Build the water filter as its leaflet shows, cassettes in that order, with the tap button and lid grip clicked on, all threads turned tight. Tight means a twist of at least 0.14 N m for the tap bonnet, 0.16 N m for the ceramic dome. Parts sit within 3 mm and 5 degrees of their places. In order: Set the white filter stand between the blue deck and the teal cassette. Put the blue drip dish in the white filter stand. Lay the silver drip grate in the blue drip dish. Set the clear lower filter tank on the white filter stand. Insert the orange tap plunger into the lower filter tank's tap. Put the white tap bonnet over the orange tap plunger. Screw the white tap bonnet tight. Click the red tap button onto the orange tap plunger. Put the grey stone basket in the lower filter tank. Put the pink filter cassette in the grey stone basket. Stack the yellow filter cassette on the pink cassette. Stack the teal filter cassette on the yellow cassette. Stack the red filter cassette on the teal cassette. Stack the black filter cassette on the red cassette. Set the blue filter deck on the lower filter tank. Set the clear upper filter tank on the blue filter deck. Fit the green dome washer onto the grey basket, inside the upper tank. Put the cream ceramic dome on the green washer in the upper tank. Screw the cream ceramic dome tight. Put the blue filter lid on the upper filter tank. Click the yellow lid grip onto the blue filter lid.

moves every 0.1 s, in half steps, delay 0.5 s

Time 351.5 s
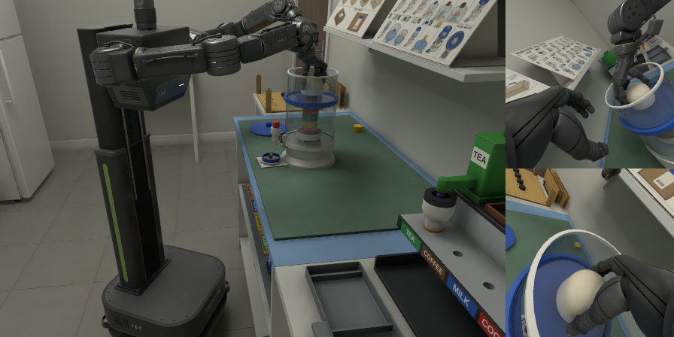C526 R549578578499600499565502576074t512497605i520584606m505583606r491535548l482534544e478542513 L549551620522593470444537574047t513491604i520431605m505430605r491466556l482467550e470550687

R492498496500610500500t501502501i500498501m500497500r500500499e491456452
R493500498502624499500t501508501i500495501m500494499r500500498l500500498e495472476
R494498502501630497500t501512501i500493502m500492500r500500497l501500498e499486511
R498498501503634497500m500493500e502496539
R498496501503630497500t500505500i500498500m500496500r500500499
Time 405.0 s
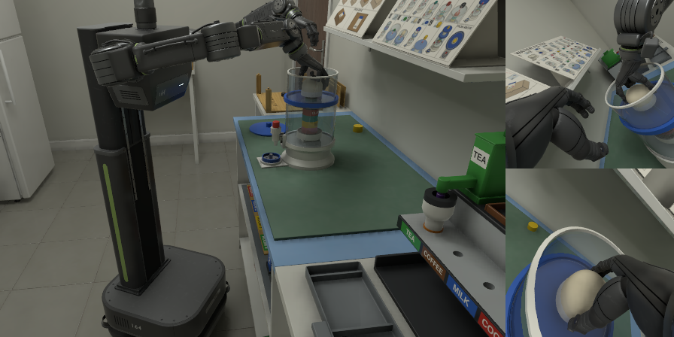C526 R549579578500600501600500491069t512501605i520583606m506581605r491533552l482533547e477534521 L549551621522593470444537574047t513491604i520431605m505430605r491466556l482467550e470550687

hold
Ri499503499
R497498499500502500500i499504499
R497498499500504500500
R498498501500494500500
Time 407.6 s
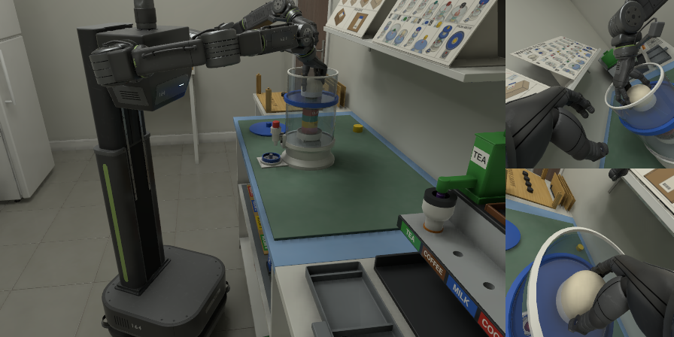C526 R549579578499600499584501555068t512501605i520584606m505580605r492534553l482533548e477536512 L549551620522593470444537574047t513491604i520431605m505430605r491466556l482467550e470550687

R495498497497464499500t500499501m500503500
R495498497499416498500t500498501i500501500m500503500
R495498497500388500500t500497500m500504500
R497498499500374500500t500498500e505546450
R497498499499368498500
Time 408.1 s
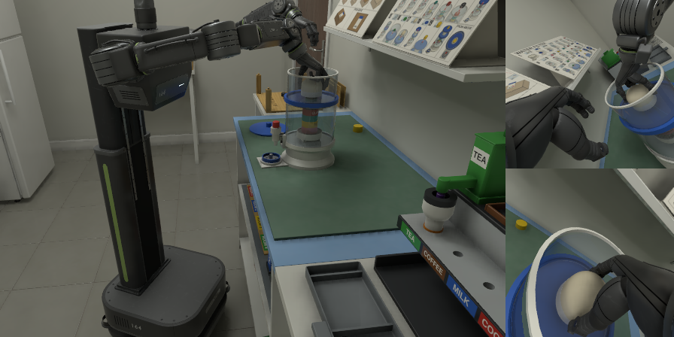C526 R549579578500600501599500485071t512499604i520584606m506581605r492534553l482533548e477534522 L549551621522593470444537574047t513491604i520431605m505430605r491466556l482467550e470550687

R497498499501366497500e506542506
R497498497501374497500t501502500i500501500m500495500r500500502l500500502
R497498499501388497500e501510571
R497498499503426497500t501502499m500495500
R496498499503480497500t500502499m500499500e500484515
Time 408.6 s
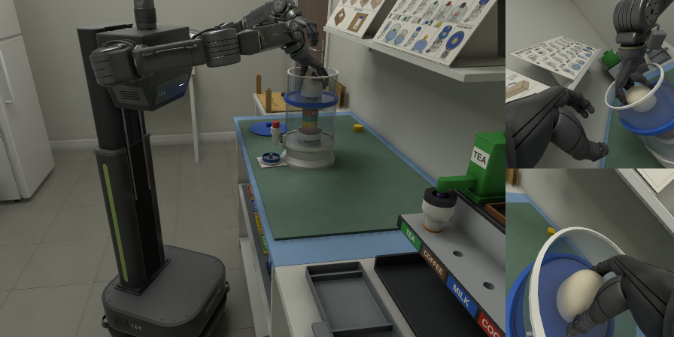C526 R549579578499600500590501543078t512496605i520586605m506585605r492534553l482533548e477540512 L549551620522593470444537574047t513491604i520431605m505430605r491466556l482467550e470550687

R496498499501536497500t500502499
R494498495500584500500t500502500i500498500m500497500e494460447
R494500495500612500500t500508501i500495501m500494500r500500499l500500499e494460460
R493500498502626499500t501512501i499493501m500491500r500500497l501500498e495470483
R496500501503630497500t501513501e497486511
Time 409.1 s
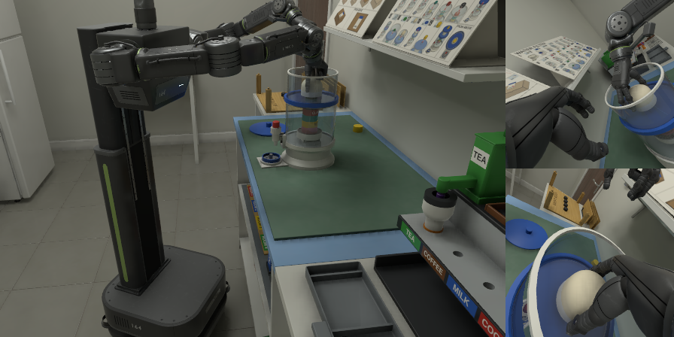C526 R549579578500600500539500592073t513498605i520587605m505581605r492533555l482533550e478543519 L549551621522593470444537574047t513491604i520431605m505430605r491466556l482467550e470550687

R498498501503632497500l501500498
R497498499501626497500t501507501i500498501m500497500l500500499
R497498497501612497500t500501500i500501500m500501500r500500501l500500501
R497498497499576498500t500499500i500502500m500502500
R497498497499522498500t500499500i500503499m500502500l500500501
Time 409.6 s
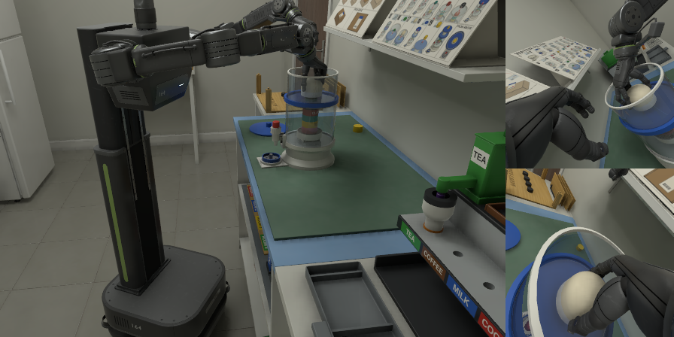C526 R549579578499600499584501555069t512500604i520583606m506579605r492534553l482533549e477536512 L549551620522593470444537574047t513491604i520431605m505430605r491466556l482467550e470550687

R497498497499464498500t500498500m500502500
R497498497499416498500t500498500m500503500
R495498497499388498500t500497500m500504500
R496498499499374498500
R496498499499368498500e506552473
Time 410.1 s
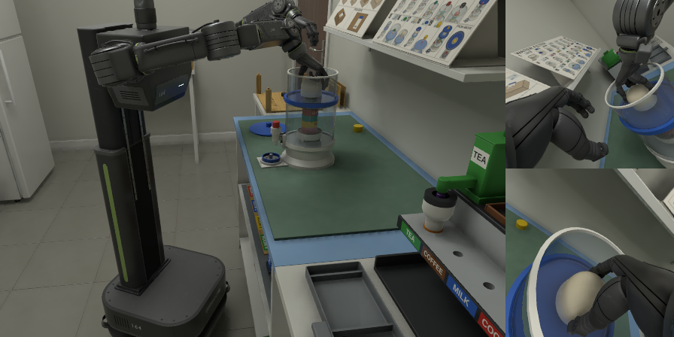C526 R549579578500600501599500485071t512498604i520584606m506580605r492533553l482533548e477534522 L549551621522593470444537574047t513491604i520431605m505430605r491466556l482467550e470550687

R497498499499366498500e504540505
R497498499501374497500t501505500i500503499m500495500r500500502l500500502e506526540
R497498499501388497500e504510572
R497496499503424497500t501505500m500495500l500500501
R496496499503480497500t500501500i500501500m499500500e501486516
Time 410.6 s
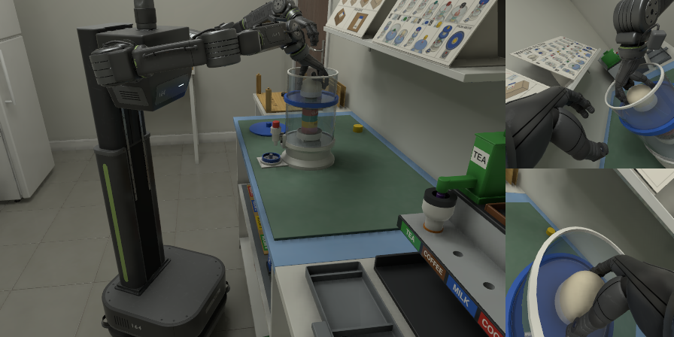C526 R549579578500600500591501542077t512495604i520584606m506584605r492533553l482533549e477540511 L549551620522593470444537574047t513491604i520431605m505430605r491466556l482467550e470550687

R496496499501536497500t500505501i500498501m500498500r500500499l500500499
R494498495500584500500t500510501i500496501m500496500r500500497l501500498e494460447
R492500496501612502500t500512501i500495501m500495500e494462460
R493500498502626499500t501511501i500495501m500493500l501500498e497476484
R496500499504630499500r500500498l501500498e500486513
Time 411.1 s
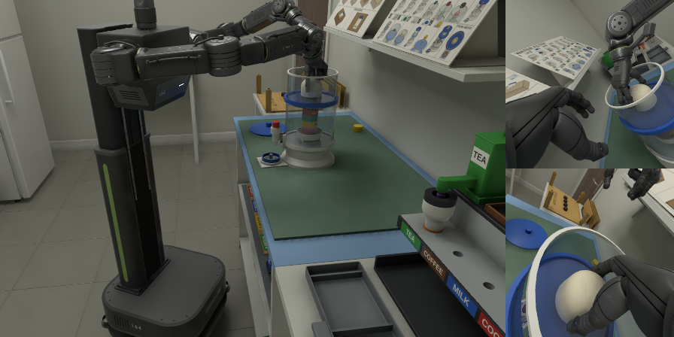C526 R549579578500600500539500592072t513499604i520586605m505580605r492533555l482533550e478543519 L549551621522593470444537574047t513491604i520431605m505430605r491466556l482467550e470550687

R497500499503634497500r500500498e500494540
R497500499501628497500t501506500i500498500m500497500r500500499l500500499
R497500499501612497500t500501500i500501500m500501500r500500501l500500501
R497498499499586498500t499500500i500502499m500502500
R497498499499554498500t500499500i500503499m500503500
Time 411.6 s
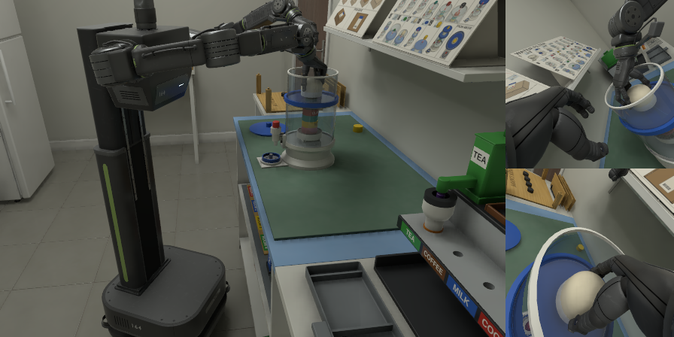C526 R548579578499600499584501555068t512501605i520583606m505580605r492533553l483533548e477536512 L549551620522593470444537574047t513491604i520431605m505430605r491466556l482467550e470550687

Rt500498500m500502500
Rt500498500m500503500
Rt500498500m500503500
hold
Ri499503499
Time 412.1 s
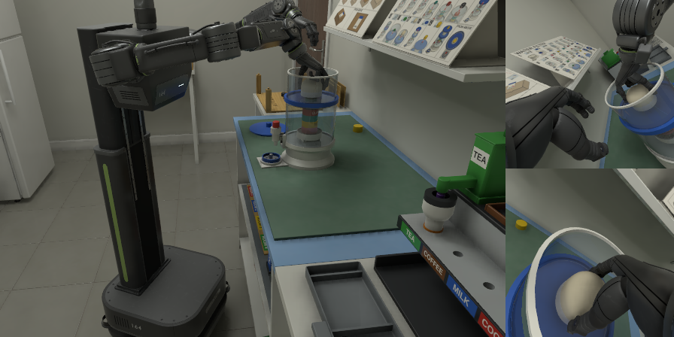C526 R549579578500600501598500482071t512499605i521584606m506581605r492533552l483533548e477535523 L549551621522593470444537574047t513491604i520431605m505430605r491466556l482467550e470550687

R495500497
R494500495500504500500
R494502495500494500500
R494500495500472500500i500502499
R495500497499438498500
R495500497499406498500
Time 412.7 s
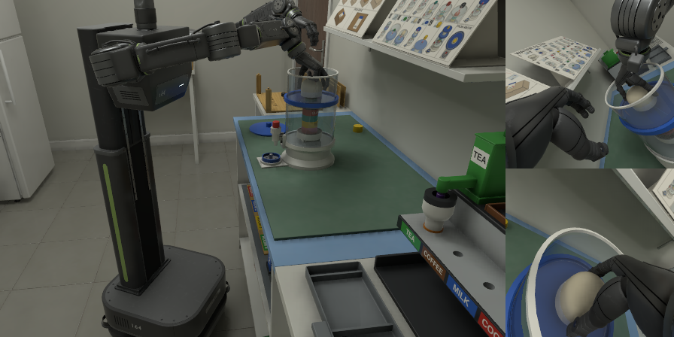C526 R549579578501600501597500475076t512496605i520585606m506585605r492533553l483533548e477535524 L549551620522593470444537574047t513491604i520431605m505430605r491466556l482467550e470550687

R497500497499384498500
R496498499499372498500
R497498499501366497500e506544471
R497498499502364499500e504534505
R497498499503370497500t501504500i501502499m500495500r500500503l500500502e505520536
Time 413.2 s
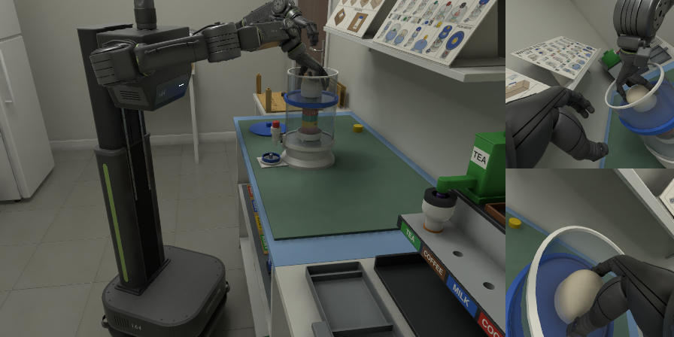C526 R549579578500600500600500500077t512496605i520585605m506585605r492533553l483533548e477536517 L549551620522593470444537574047t513491604i520431605m505430605r491466556l482467550e470550687

R497498499503386497500
R497498499503424497500t501504500m500495500l500500502e499502559
R496498499503480497500t500501500i500501500m500499500
R495498497502536499500t500506501i500498501m500498500r500501499l500500499
R493498498500584500500t500511501i500496501m500496500r500500497l500500498
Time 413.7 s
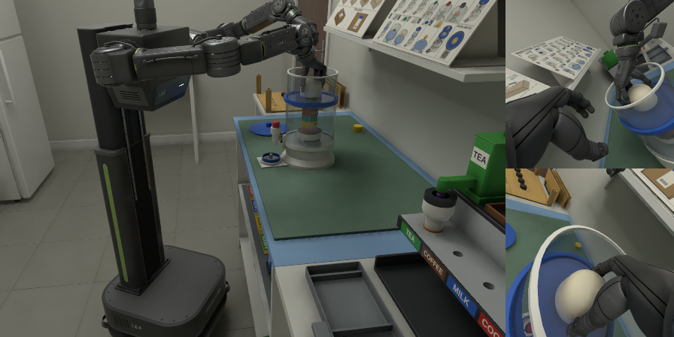C526 R549579578500600499564501577076t512497605i519586605m506584605r492533553l483533548e478543512 L549551620522593470444537574047t513491604i520431605m505430605r491466556l482467550e470550687

R493498498501612502500t501512501i500495501e492456461
R494498500500626500500i500495501m499493500l501500498e494466487
R494498502502630499500t502510500i500495501m499492500r500500498l501500498e499484517
R496498501501632497500r500500498e502494546
R498496501501626497500t501505500i500498500m500495500r500500499
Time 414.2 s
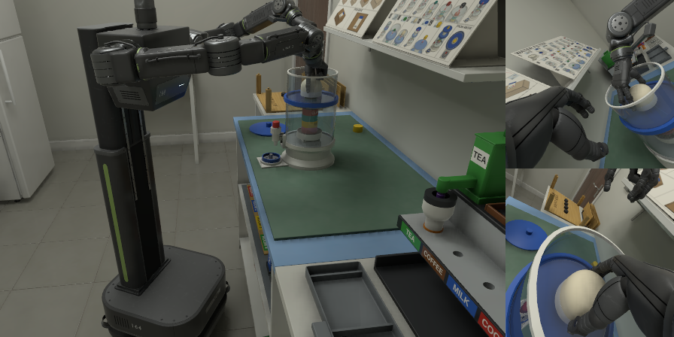C526 R549579578501600500554499584069t511501605i520585606m506580605r492534554l482533549e478541513 L549551620522593470444537574047t513491604i520431605m505430605r491466556l482467550e470550687

R497496499501612497500t500501500i500501500m501500500r500500501l500500501
R497496499499576498500t500499500m500501500
R496496499499520498500t500499501i500502500m500502500
R497496497499464498500t500498501i500501500m500502500
R497498497499416498500t500498500i500502499m500503500
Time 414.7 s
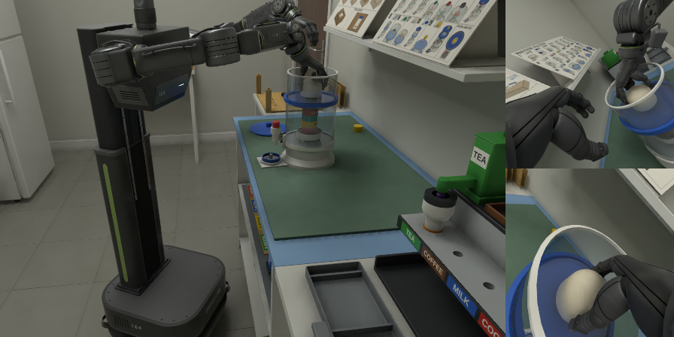C526 R549579578499600501599500514067t511502605i520583606m505580605r492533551l483533546e477536515 L549551620522593470444537574047t513491604i520431605m505430605r491466556l482467550e470550687

R497498497499388498500t500497500m500503500e503530436
R495498497499374498500
R497498499501370497500
R497498499501368497500m500501500e504536505
R497500499503374497500t502502499m500495500r499500503l500500503e506522538
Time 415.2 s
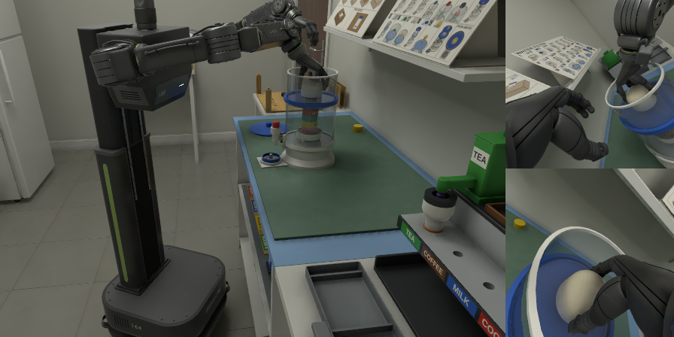C526 R549579578500600501600500502073t511499605i520587605m505583605r492533553l483533548e477537517 L549551621522593470444537574047t513491604i520431605m505430605r491466556l482467550e470550687

R497498499503388497500t502497499e499504565
R497498499503424497500m500495500l500500502
R496496499503480497500t501500500i500501500m500499500e498488513
R495496497501536497500t500507501i500498500m500498500r500501499l500500499
R494498495500584500500t500513502i500496501m500496500r500500498l500500498
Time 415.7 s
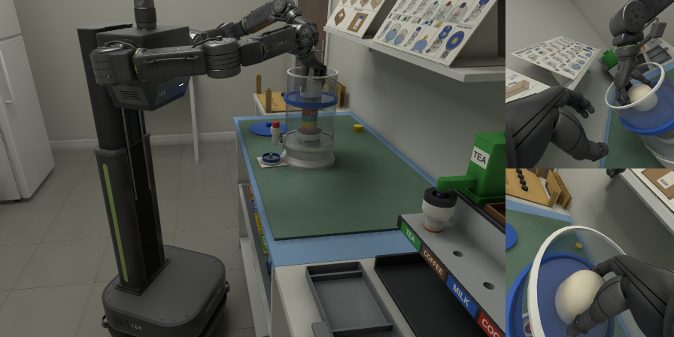C526 R549579578499600500563501577076t511497605i519586605m505585605r492533553l483533548e478543512 L549551620522593470444537574047t513491604i520431605m505430605r491466556l482467550e470550687

R492500496500612500500t500513501i500495501m500494500r500500497l501500498e493464456
R493500498500626500500t501511500i500495501m500493500l501500498e496474487
R496500501502630499500t501509500r500500498l501500498e499486517
R498498501501634497500m499492500r500500498e502496547
R498498501501628497500t500504500i500498500m500495500r500500499
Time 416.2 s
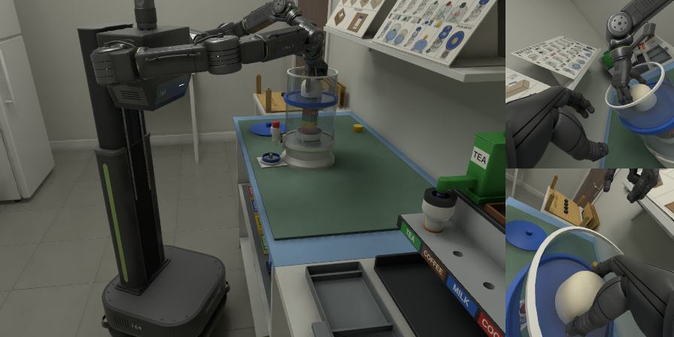C526 R549579578501600500554499584070t512500605i519583606m506580605r491534554l482533549e478540513 L549551620522593470444537574047t513491604i520431605m505430605r491466556l482467550e470550687

R497498499501612497500t500501500i500501500m500499500r500500501l500500501
R497496499501576497500t500499500i500502500m500501500
R495498497499520498500i500503500m500502500
R497498497499464498500t500499501i500502500m500503500e500502475
R497498497498416501500t500498500i500502499m500503500
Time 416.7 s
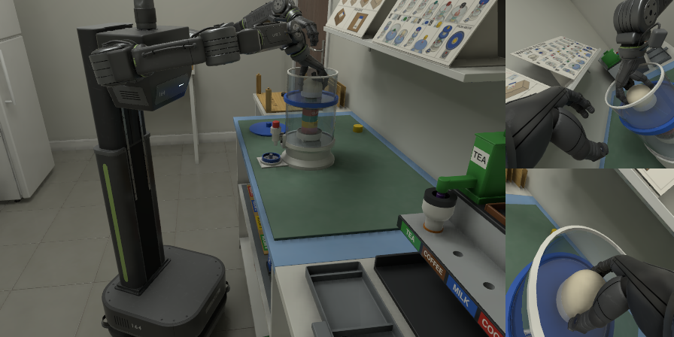C526 R549579578500600500599500514067t513502605i520582606m505580605r492533551l483533547e477536515 L549551621522593470444537574047t513491604i520431605m505430605r491466556l482467550e470550687

R497498497500388500500t500498500m500503500
R495498497500374500500t500497500m500503500
R497498497501368497500t500496499r500500501l500500501e503548468
R497498497501366497500t500496499i500499500r500500502e503538501
R497498499503372497500t500502500i500493501m500494501r500501503l500500502e506524540
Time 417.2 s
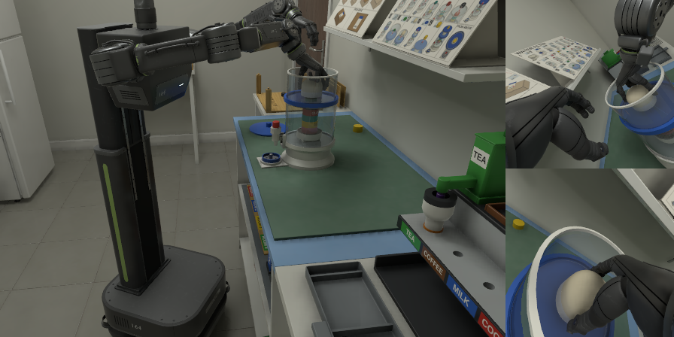C526 R549579578501600500600499502074t512499605i520586605m506584605r492533553l482533548e477536517 L549551620522593470444537574047t513491604i520431605m505430605r491466556l482467550e470550687

R498498501503388497500t500503500e502510566
R498498501503426497500i500498500
R496496501503480497500t501500500i500501500m500496500
R496498499501536497500t500503502i500498501m500499500
R495498497500584500500t500508502i500494501m500497500r500500498l500500498
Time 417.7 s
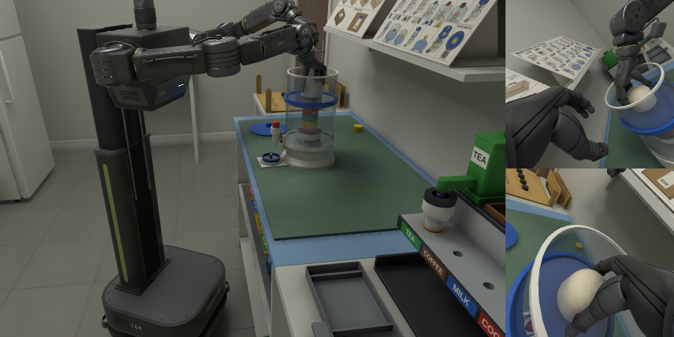C526 R548579578499600500563501577079t512494604i520586605m506585605r492533554l482533549e478543512 L549551620522593470444537574047t513491604i520431605m505430605r491466556l482467550e470550687

R494498495500612500500t500511502i500492501m500495500l501500498e491454457
R493500498502626499500r500500498e495464483
R494498500502630499500i500494501m499494500r500500498l501501498e498480515
R496498501502634499500r500500498e499492544
R500498500501628497500t500504501i500496501m500496500r500500499l500500499
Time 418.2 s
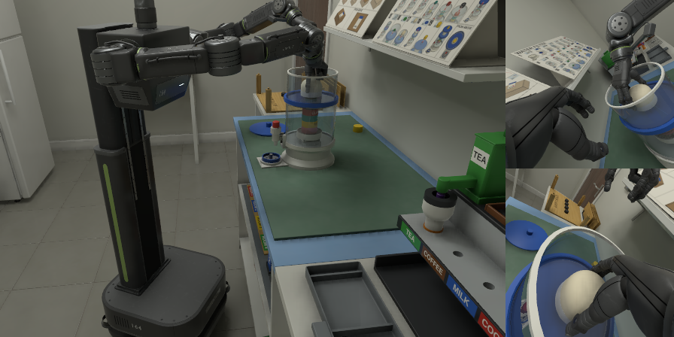C526 R549579578500600500554500584071t512498605i520581606m506581606r492534555l482533550e478541513 L549551620522593470444537574047t513491604i520431605m505430605r491466556l482467550e470550687

R499498498501612497500t500501500i500499500m500499500r500500501l500499501
R497498499499586498500t500499500i500501500m500501500
R497498497499554498500t500499500i500502500m500502500
Rt500499500i500503500m500502500
Rm500502500
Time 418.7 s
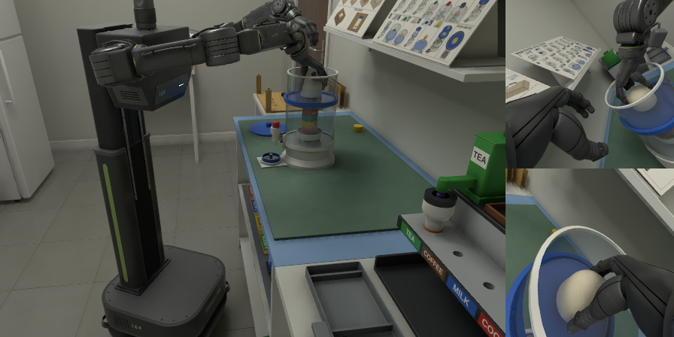C526 R549579578499600501599501514069t512499606i520581606m505581606r492534552l483534547e477536515 L549551621522593470444537574047t513491604i520431605m505430605r491466556l482467550e470550687

hold
R496498499t501500500
hold
hold
R498500501500504500500i499501500m500501500
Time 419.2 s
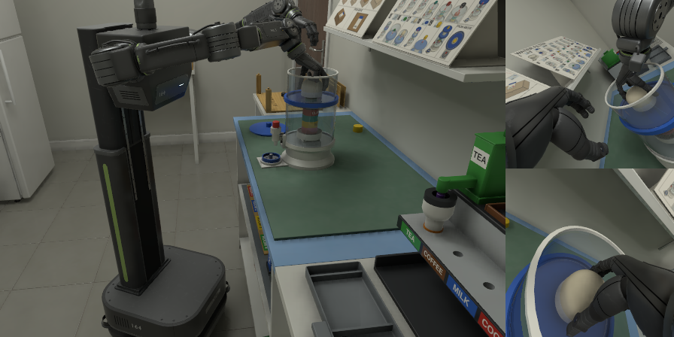C526 R549579578501600501597500476074t512497605i521584606m506583606r492534553l482533548e477535524 L549551620522593470444537574047t513491604i520431605m505430605r491466556l482467550e470550687

R500500500500494500500t500501500
R501500502500472500500
R498500501500438500500i500499500
R497500499500406500500t500499500i501500500m500502500r500500501e504516434
R497498497500384500500i500501500
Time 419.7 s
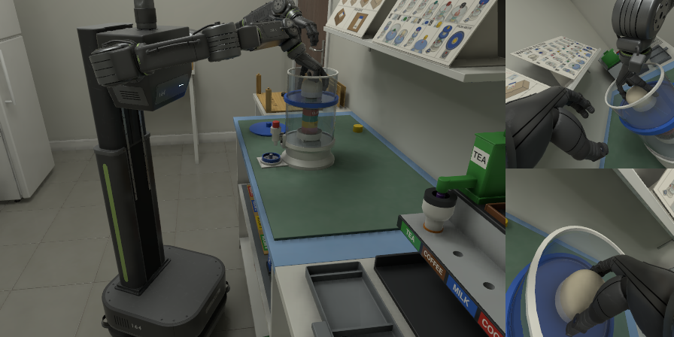C526 R549579578501600500597500475075t513497605i520585606m506584606r492534553l482533548e477535524 L549551620522593470444537574047t513491604i520431605m505430605r491466556l482467550e470550687

R497498497501370497500i500501500m500501500
R497498499501366497500l500500501e505548469
R497500499501364497500e503538501
R497498499503372497500t500501499i500501499m499496499r500500502l500500502e506522540
R497498499503386497500m499496500r500500502e504508572
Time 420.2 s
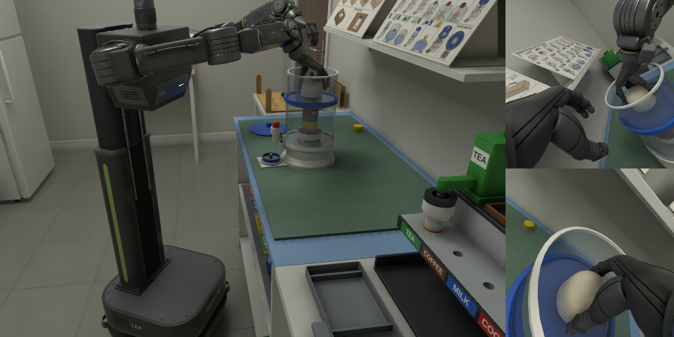C526 R549579578499600500599501516077t513497605i520586605m506586606r492534554l482533548e477538516 L549551620522593470444537574047t513491604i520431605m505430605r491466556l482467550e470550687

R498496501503424497500t500501499m500496500
R496498499503480497500t500503499m500495500
R496498499501538497500t500502501i500501500m500499500
R494498495500586500500t500507501i500499500m500497500r500500499l500500499
R493498498500616500500t501512502i500496501m500496500r500500498l501500498e491452457
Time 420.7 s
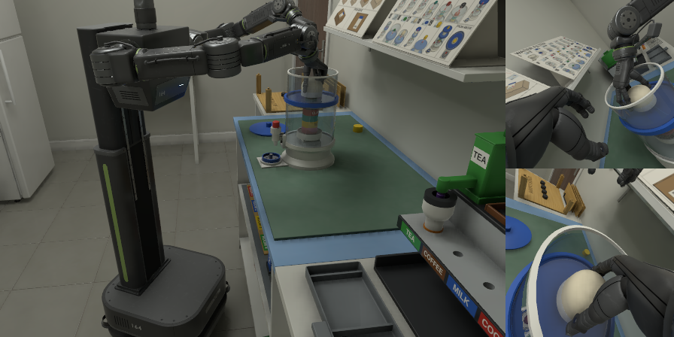C526 R549579578500600500551501586074t513498605i520586605m505583605r492534555l482533550e478544516 L549551620522593470444537574047t513491604i520431605m505430605r491466556l482467550e470550687

R492500500502630499500t501512501e495464485
R495500504504636499500t501511500i500495501m500494500r500500497l501500498e497478518
R497498503503638497500m500493500l501500498e501492550
R498498501501632497500t501505500i500497500m500496500r500500499l500500499
R498498501501616497500t501501501i500501500m500500501r500500501l500500501
